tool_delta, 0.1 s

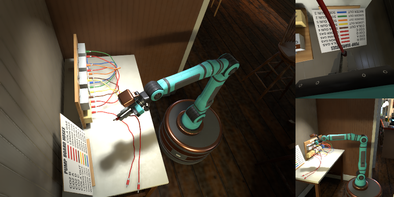R -36 886 508, -74 47 -49, 55 0 -83, 13. Camera 1229, 10 81 58, 99 -12 0

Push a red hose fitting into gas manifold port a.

R566461534509511505487
